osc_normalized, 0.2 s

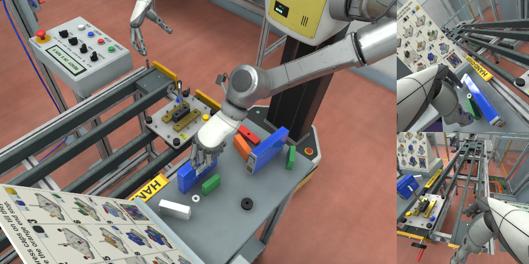R 564 -228 173, -25 46 -85, 96 -1 -29, 104, tips 9 -10 133, 25 112 135, 7 113 135, -11 113 131. L 726 230 132, 0 2 -100, -100 -1 0, 46, tips 12 -9 134, 16 -95 136, 7 -48 80, -11 -44 71. Base. Camera 1049 573 815, -41 -48 -78, -77 64 0

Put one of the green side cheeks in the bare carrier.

[0.000, 0.000, 0.000, 0.000, 0.000, 0.000, -1.00, 0.000, 0.000, 0.000, 0.000, 0.000, 0.000, 0.000, 0.000, 0.000, 0.000, 0.000, 0.000, 0.044, 0.125, -0.150, -0.018, 0.000, -0.007, 0.17, 0.003, 0.022, 0.000, 0.000, -0.023, -0.004, 0.000, 0.006, 0.011, 0.000, 0.000, 0.006, 0.000, 0.000, 0.000]
